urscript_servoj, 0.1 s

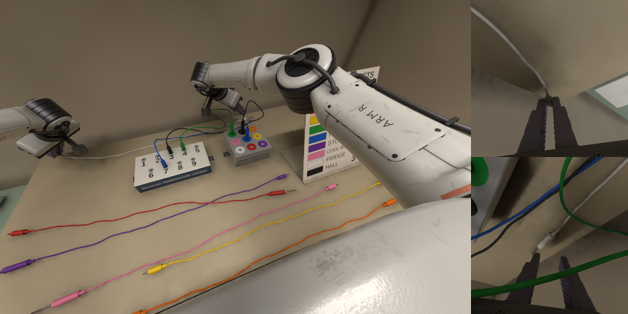R joints 95 1 -126 38 -99 77 -79, 705 -243 906, 33 -56 -76, 86 51 1, 34. L joints 96 29 -123 58 -118 67 -82, 700 432 895, 41 58 -71, -82 57 0, 12. Torso joints 338. Base. Camera 143 -26 1303, 61 -22 -76, -34 -94 0
servoj([1.6618, 0.0191, -2.2007, 0.6660, -1.7338, 1.3433, -1.3742]) # right
rq_move(188) # right
servoj([1.6792, 0.5076, -2.1415, 1.0145, -2.0516, 1.1637, -1.4286]) # left
rq_move(232) # left
set_torso([0.338])
set_base([0.000, 0.000, 0.0000])

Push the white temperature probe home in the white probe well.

servoj([1.5992, -0.0557, -2.2427, 0.6179, -1.7760, 1.3684, -1.2733]) # right
servoj([1.6800, 0.5076, -2.1417, 1.0160, -2.0520, 1.1645, -1.4275]) # left
rq_move(255) # left
set_base([0.000, 0.000, 0.0003])
